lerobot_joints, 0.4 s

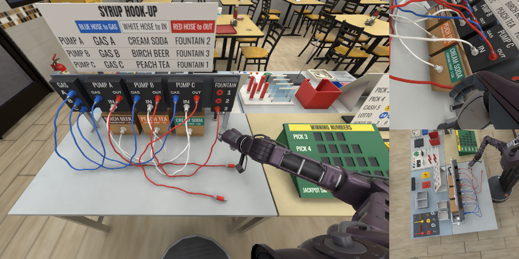R joints 25 64 -47 125 21 -47 25, 472 -205 155, 38 -16 -91, 78 59 23, 43, tips 13 11 105, 20 67 105, 5 67 105, -8 34 55, -18 33 50. Torso joints 725. Base. Head -9 49. Camera 127 -15 664, 65 -10 -75, -15 -99 0
{"j1.pos": 24.6, "j2.pos": 63.6, "j3.pos": -47.2, "j4.pos": 124.5, "j5.pos": 20.6, "j6.pos": -47.1, "j7.pos": 25.1, "grip.pos": 54, "thumb_x.pos": 12.5, "thumb_y.pos": 11.5, "thumb_z.pos": 104.9, "index_x.pos": 19.8, "index_y.pos": 67.4, "index_z.pos": 105.2, "middle_x.pos": 5.3, "middle_y.pos": 67.4, "middle_z.pos": 105.3, "ring_x.pos": -8.3, "ring_y.pos": 34.3, "ring_z.pos": 55.5, "little_x.pos": -18.0, "little_y.pos": 32.7, "little_z.pos": 50.2, "t1.pos": 725.4, "forward.pos": 0.0, "left.pos": 0.0, "turn_left.pos": 0.0, "pan.pos": -8.7, "tilt.pos": 48.6}

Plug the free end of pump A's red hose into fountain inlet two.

{"j1.pos": 13.9, "j2.pos": 47.9, "j3.pos": -45.0, "j4.pos": 126.8, "j5.pos": -5.8, "j6.pos": -77.6, "j7.pos": 43.4, "grip.pos": 54, "thumb_x.pos": 12.4, "thumb_y.pos": 10.9, "thumb_z.pos": 104.5, "index_x.pos": 19.2, "index_y.pos": 67.7, "index_z.pos": 105.2, "middle_x.pos": 5.4, "middle_y.pos": 67.6, "middle_z.pos": 105.4, "ring_x.pos": -8.4, "ring_y.pos": 34.3, "ring_z.pos": 55.6, "little_x.pos": -17.8, "little_y.pos": 32.7, "little_z.pos": 50.1, "t1.pos": 725.4, "forward.pos": 0.2, "left.pos": -0.1, "turn_left.pos": 0.0, "pan.pos": -8.7, "tilt.pos": 48.5}
